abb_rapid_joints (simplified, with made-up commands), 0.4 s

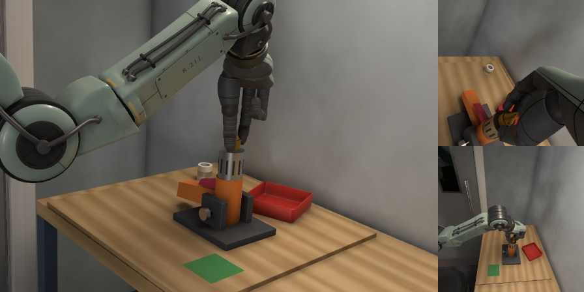R joints 11 33 92 25 -97 -35, 716 -21 183, -1 0 -100, 83 55 0, 27, tips 20 33 149, 31 79 150, 8 78 150, -14 50 75. Torso joints 729. Camera 24 -684 450, 68 68 -29, 72 -69 8
MoveAbsJ [11.0,33.5,92.0,25.3,-96.8,-34.7], v10, fine, tool0;
g_MoveTo 26.5;
Set_thumb [19.9,32.8,148.9];
Set_index [31.1,78.6,150.2];
Set_middle [8.4,78.4,149.7];
Set_ring [-13.6,49.5,75.2];
Set_torso [728.6];

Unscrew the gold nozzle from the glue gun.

MoveAbsJ [3.3,28.6,100.9,-0.9,-92.9,1.0], v300, fine, tool0;
g_MoveTo 26.4;
Set_thumb [19.8,33.0,148.9];
Set_index [31.1,78.0,150.2];
Set_middle [8.4,79.4,149.7];
Set_ring [-13.6,48.5,78.9];
